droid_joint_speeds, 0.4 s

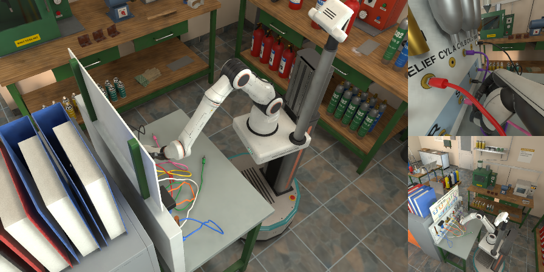R joints -11 34 109 93 -42 18, 771 5 68, 65 14 -75, 22 -98 0, 0, tips 23 57 156, 27 74 158, 9 64 89, -14 61 79, -31 59 72. Torso joints 540. Base. Camera 831 953 1409, -26 -58 -77, -92 39 1

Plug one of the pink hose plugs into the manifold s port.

[-0.01, 0.04, -0.05, 0.00, -0.01, 0.02, 1.00, 0.000, 0.000, 0.000, 0.000, 0.000, 0.000, 0.000, 0.000, 0.000, 0.000, 0.000, 0.000, 0.000, 0.000, 0.000, 0.000, 0.000, 0.000, 0.000]
